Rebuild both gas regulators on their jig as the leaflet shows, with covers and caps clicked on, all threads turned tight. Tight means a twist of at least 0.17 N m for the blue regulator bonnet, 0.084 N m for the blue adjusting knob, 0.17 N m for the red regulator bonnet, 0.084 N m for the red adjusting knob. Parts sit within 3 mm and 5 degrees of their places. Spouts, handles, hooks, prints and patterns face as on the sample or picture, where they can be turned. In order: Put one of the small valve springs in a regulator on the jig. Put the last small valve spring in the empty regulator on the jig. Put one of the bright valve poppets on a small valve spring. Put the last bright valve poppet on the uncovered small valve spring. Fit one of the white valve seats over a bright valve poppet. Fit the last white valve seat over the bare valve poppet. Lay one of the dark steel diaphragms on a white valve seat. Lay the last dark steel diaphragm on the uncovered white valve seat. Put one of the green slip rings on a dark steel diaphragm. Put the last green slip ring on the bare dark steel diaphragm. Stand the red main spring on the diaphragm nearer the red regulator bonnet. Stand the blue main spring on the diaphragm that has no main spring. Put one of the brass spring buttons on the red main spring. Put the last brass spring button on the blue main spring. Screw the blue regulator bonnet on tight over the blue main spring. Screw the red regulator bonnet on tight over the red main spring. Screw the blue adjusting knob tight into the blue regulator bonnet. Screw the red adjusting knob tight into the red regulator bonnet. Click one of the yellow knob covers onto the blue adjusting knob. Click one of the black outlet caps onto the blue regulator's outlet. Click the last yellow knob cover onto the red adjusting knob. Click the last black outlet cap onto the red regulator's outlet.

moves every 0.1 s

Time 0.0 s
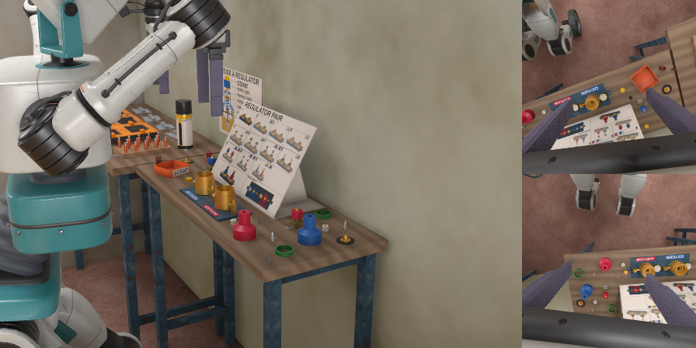C519 R473580596500600500472500596128e476525522 L433586683500600500472500596128e360535683

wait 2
L500500501
L499501502499499499500
L498501503498497498500
L498502504497496497500
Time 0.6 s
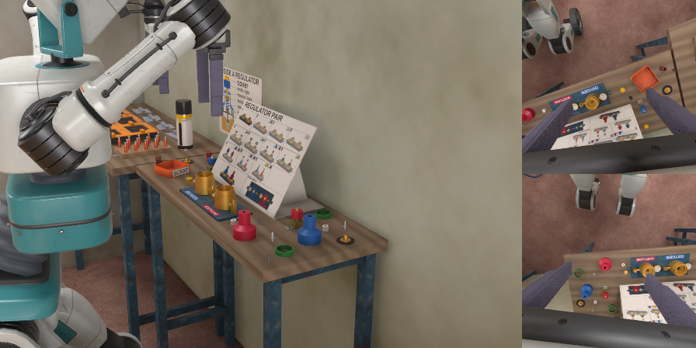C519 R473580596500600500472500596128e476525522 L433586684501600499470502595128e359537684

L499503505496496497500
L499503505495496496500
L500504505494496496500
L501505505494496496500e495521507
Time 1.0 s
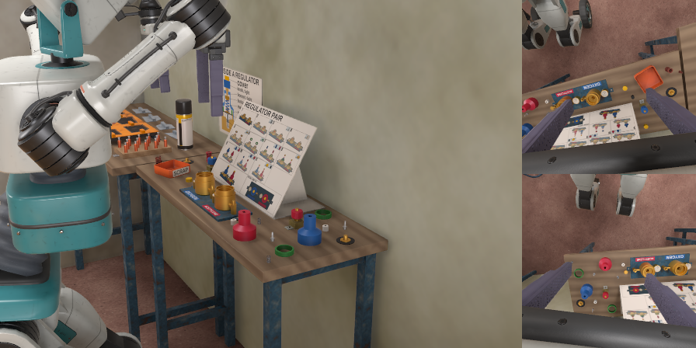C519 R473580596500600500472500596128e476525522 L432588686508599491465511593128e356543686

L502507503493496495500e497525508
L504508502493497495500e499526508
L507508501493497496500e502525508
L510508499492498496500e507526509
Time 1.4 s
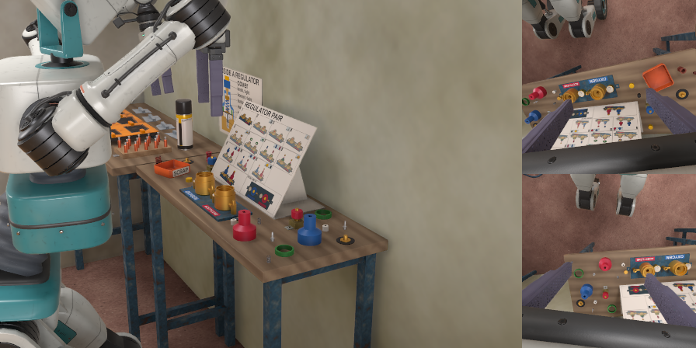C519 R473580596500600500472500596128e476525522 L434590687515597482462522590128e355555690

L513508497492499496500e510526509
L516507495493500496500e516526510
L519505492493502497500e519524509
L521504490494503498500e523520508
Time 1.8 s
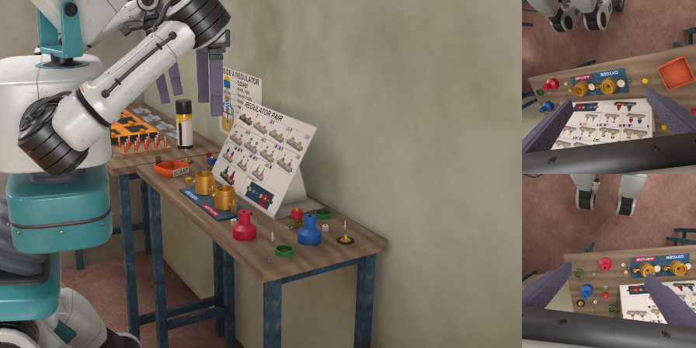C519 R473580596500600500472500596128e476525522 L441594685521593469463537585128e361566694

L522503488495503499500e526518507
Re500499500 L524501488497504499500e528512506
L524500487499505500500e530507505
Re500501500 L526499485501506501500e534502504
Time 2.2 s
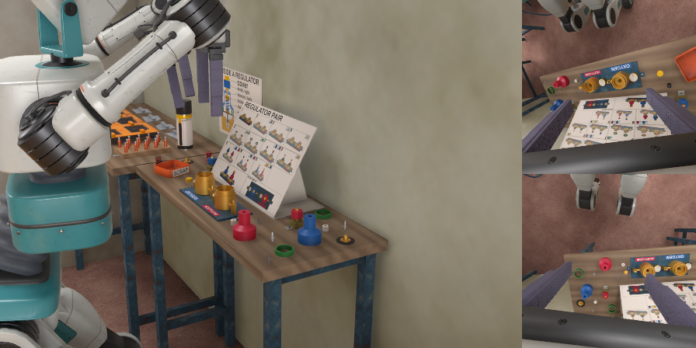C519 R473580596500600500472500596128e476524522 L451595680520591463469542585128e374572696

Re500501499 L524499486502505503500e532496502
L520498489504504503500e530493500
Re500500500 L518497491506504504500e528489499
L516496492507504504500e525486498
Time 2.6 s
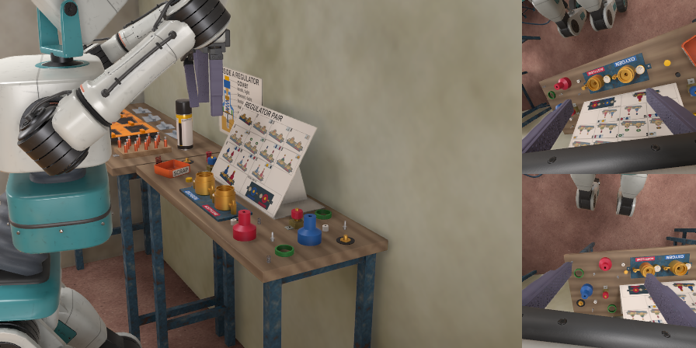C519 R473580596500600500472500596128e476524522 L461594674512594467473535590128e388569697

L514495495508503504500e522483497
L512494497509502504500e519482496
L510492499510501503500e517481495
L509491500510501503500e515480494
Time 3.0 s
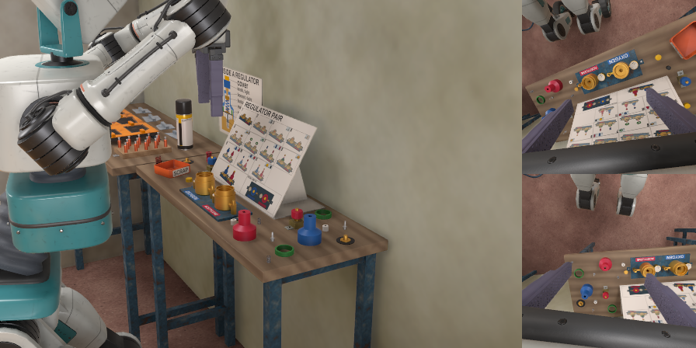C519 R473580596500600500472500596128e476524522 L466591673505598480475520595128e397561695

L507490501509500503500e511481494
L505490503508499502500e509482494
L504491504508499502500e508483494
L503492503507499502500e506486495
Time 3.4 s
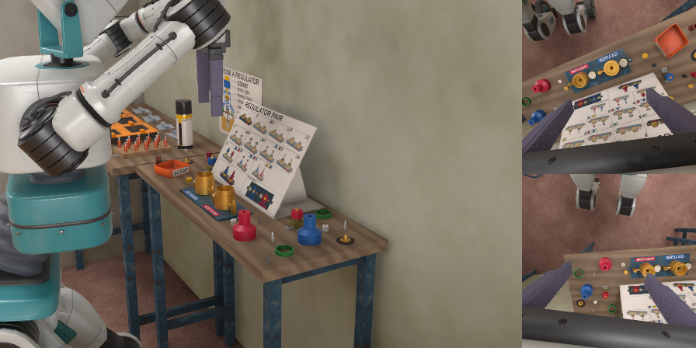C519 R473580596500600500472500596128e476525522 L469587674501600493473507596128e402552692

L502493502505499501500e504489496
L501495503504500500500e502493497
L501497502503500500500e501495498
hold
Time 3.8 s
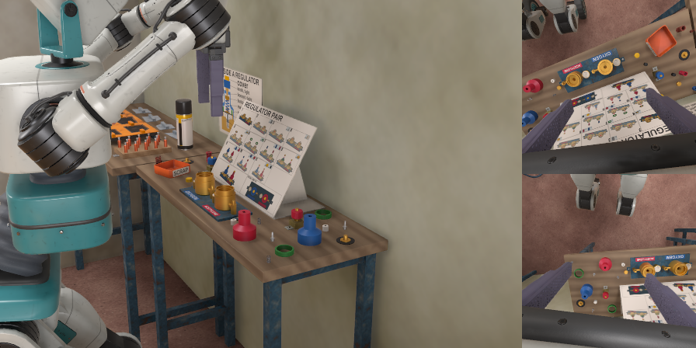C519 R473580596500600500472500596128e476525522 L469585675500600500473500596128e403549691

L500499500
hold
hold
hold
B500500502
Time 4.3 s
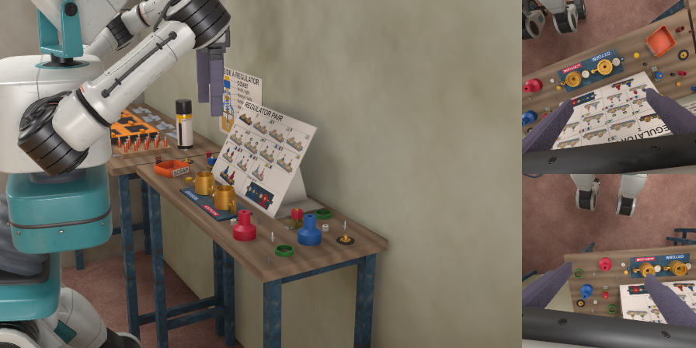C519 R473580596500600500472500596128e476524522 L469584675500600500472500596128e403548691

B500500508
B500500516
B500500523
B500500531
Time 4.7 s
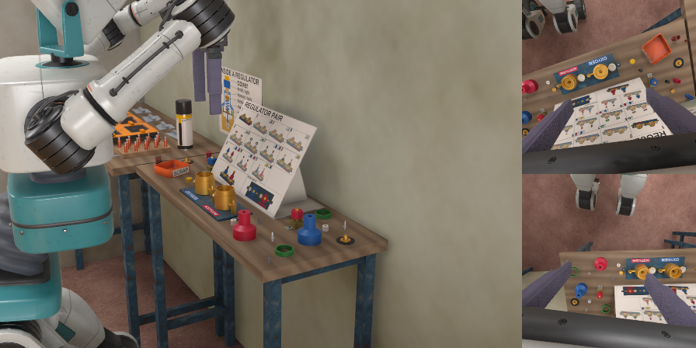C519 R471580601500600500467500594128e477524526 L463584679500600500467500594128e397549691

B500500538
R499500501 L499500501 B500500545
B500500551
B500500557
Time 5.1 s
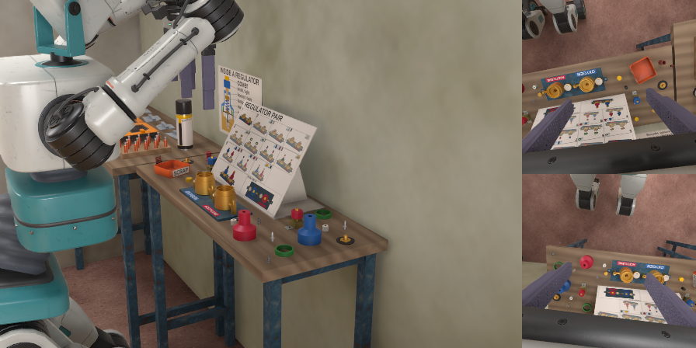C519 R464580613500600500454500589128e481524538 L444584689500600500454500589128e379549691

B500500562
L499500500 B500500567
B500500571
B500500575
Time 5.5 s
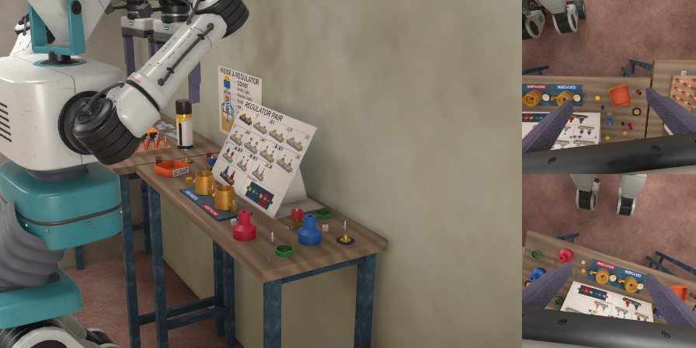C519 R450580627500600500436500577128e483524558 L415584698500600500436500577128e352549687

B500500578
B500500580
L500500500500499500500 B500500580
B500500581
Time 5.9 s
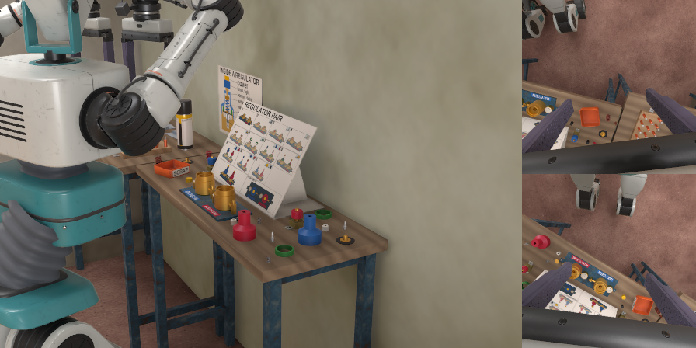C519 R431580641500600500419500559128e480524581 L380584700500600500419500558128e321549674

B500500581
B500500580
B500500578
R500500500 B500500576
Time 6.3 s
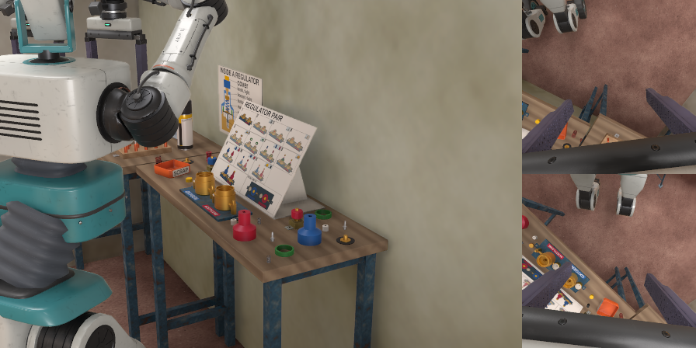C519 R410580649500600500407500537128e471524603 L345584693500600500407500536128e295549654

B500500573
B500500569
B500500564
B500500559
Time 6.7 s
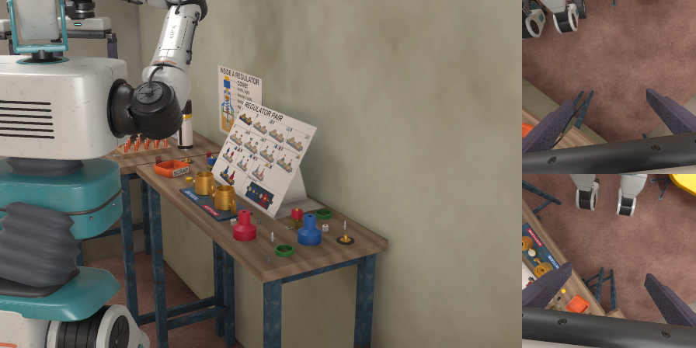C519 R391580651500600500401500517128e460524620 L318584681500600500401500516128e276549631

B500500554
B500500548
B500500541
L501500500 B500500534
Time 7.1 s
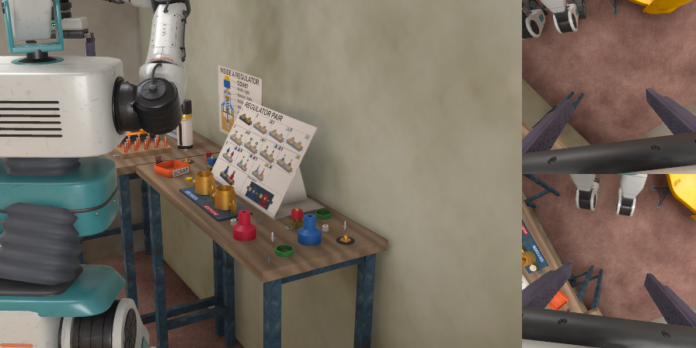C519 R379580651500600500400500504128e450524630 L302584671500600500400500503128e267549613

B500500527
R501500500 L501500501 B500500519
B500500511
L501500501500501500500 B501500504
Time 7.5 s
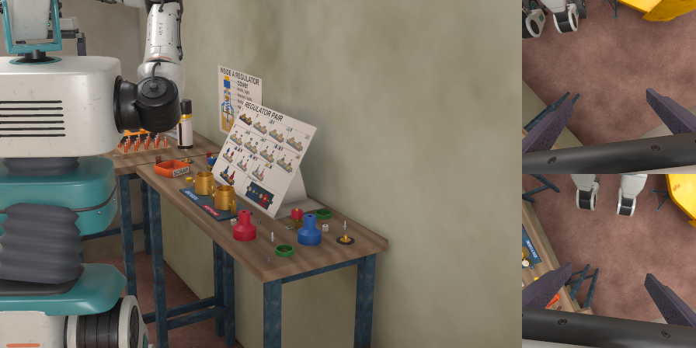C519 R373580650500600500400500498128e445524633 L296584666500600500400500497128e263549606

B509500500
B523500500
B538500500
B549500500
